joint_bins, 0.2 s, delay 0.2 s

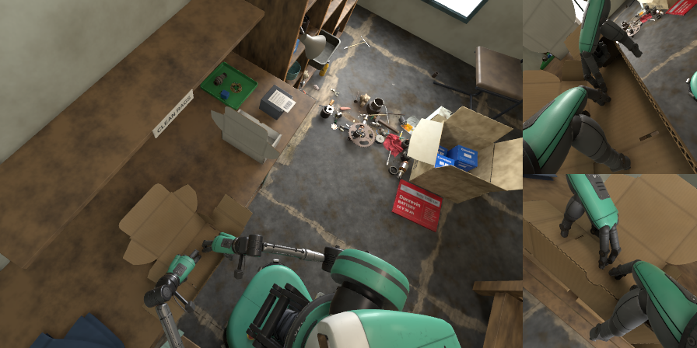R joints 3 14 -22 118 12 -69 17, 434 -65 816, 1 19 -98, 97 23 5, 96, tips 15 -7 124, 24 104 125, 6 105 125, -10 40 66, -21 39 59. L joints 39 20 -37 82 66 -77 -58, 494 41 815, 3 -2 -100, -5 100 -2, 96, tips 15 10 122, 24 -103 125, 6 -105 125, -10 -40 66, -22 -39 59. Torso joints 278. Base. Camera 352 21 1965, 10 -38 -92, -83 -54 13

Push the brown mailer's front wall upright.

128 128 128 128 128 128 128 255 128 128 128 128 128 128 128 128 128 128 128 128 128 128 128 126 132 136 144 129 124 151 201 128 127 127 128 132 128 128 132 128 128 128 128 128 128 128 128 128 128 128
